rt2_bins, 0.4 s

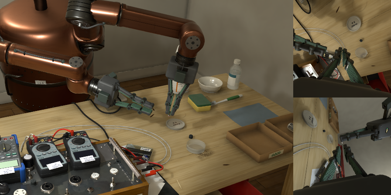R 437 558 930, 7 98 -18, 1 18 98, 14. L 417 639 933, 0 -15 -99, -5 99 -15, 5. Camera 1719 836 1659, -86 -19 -47, -25 97 7

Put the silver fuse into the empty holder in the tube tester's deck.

0 129 138 126 128 128 128 229 127 120 130 126 127 118 255
